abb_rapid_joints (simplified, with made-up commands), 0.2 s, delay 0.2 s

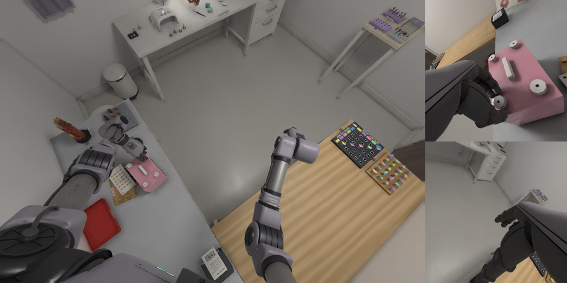R joints 20 -12 81 -13 -64 2, 598 -185 315, 0 0 -100, 100 0 0, 96, tips 15 -12 123, 26 105 124, 5 106 125, -16 106 122, -40 102 103. L joints 23 32 27 60 -87 -143, 307 500 133, 1 0 -100, 20 98 0, 32, tips 15 -23 124, 23 -70 125, 5 -70 126, -11 -40 66, -27 -38 59. Torso joints 745. Base. Camera 212 21 1052, 34 14 -93, 38 -93 0
T_ROB_R: MoveAbsJ [19.7,-11.7,80.8,-12.5,-63.7,2.1], v10, fine, tool0;
T_ROB_R: g_MoveTo 96.0;
T_ROB_R: Set_thumb [15.0,-12.0,123.1];
T_ROB_R: Set_index [25.9,105.4,124.4];
T_ROB_R: Set_middle [5.0,106.3,125.3];
T_ROB_R: Set_ring [-16.1,106.2,121.7];
T_ROB_R: Set_little [-39.7,102.0,103.2];
T_ROB_L: MoveAbsJ [23.3,32.2,26.7,60.2,-87.2,-143.5], v10, fine, tool0;
T_ROB_L: g_MoveTo 31.9;
T_ROB_L: Set_thumb [14.8,-23.5,124.5];
T_ROB_L: Set_index [22.6,-70.4,125.2];
T_ROB_L: Set_middle [5.0,-70.4,125.8];
T_ROB_L: Set_ring [-11.3,-40.1,66.0];
T_ROB_L: Set_little [-27.1,-37.9,59.0];
Set_torso [744.7];
Set_base [0.0,0.0,0.0];

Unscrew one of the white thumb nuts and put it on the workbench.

T_ROB_R: MoveAbsJ [19.7,-11.7,80.8,-12.5,-63.8,2.1], v10, fine, tool0;
T_ROB_L: MoveAbsJ [22.6,32.1,28.2,59.8,-87.7,-142.2], v30, fine, tool0;
T_ROB_L: g_MoveTo 26.7;
T_ROB_L: Set_thumb [14.8,-27.5,124.5];
T_ROB_L: Set_index [22.6,-67.4,125.2];
T_ROB_L: Set_middle [5.0,-65.4,124.8];
T_ROB_L: Set_ring [-11.4,-40.1,66.1];
T_ROB_L: Set_little [-27.4,-38.0,58.6];
Set_base [-0.1,0.0,0.0];
